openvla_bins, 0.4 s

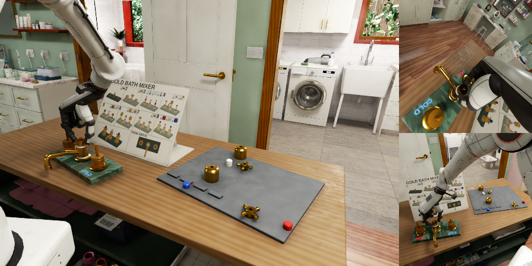R -418 19 920, -2 93 37, -94 -13 30, 21, tips 22 38 176, 22 96 177, 9 63 99, -14 59 88, -31 58 79. Base. Camera 464, 2 -93 -36

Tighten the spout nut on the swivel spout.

128 128 128 128 128 128 5 113 139 128 143 118 127 128 128 128 128 128 128 128 128 128 128 128 128
